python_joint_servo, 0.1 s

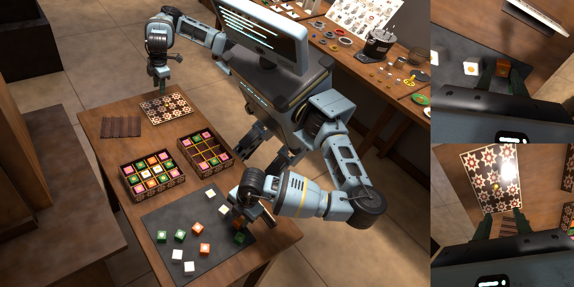R joints 132 68 -85 125 101 -99 60, 413 -308 148, 0 0 -100, 3 100 0, 45. L joints 124 67 -94 119 90 -88 61, 446 321 52, 0 0 -100, -16 99 0, 37. Torso joints 338. Base. Camera 880 624 968, -45 -50 -74, -82 57 11
right.servo_j([2.303, 1.181, -1.484, 2.174, 1.766, -1.736, 1.042])
right.gripper.move(0.045)
left.servo_j([2.164, 1.164, -1.646, 2.077, 1.567, -1.529, 1.071])
left.gripper.move(0.037)
torso.move(0.338)
base.move(0.000, 0.000, 0.000)

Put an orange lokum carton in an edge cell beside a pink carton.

left.servo_j([2.158, 1.163, -1.648, 2.076, 1.561, -1.524, 1.071])
left.gripper.move(0.036)
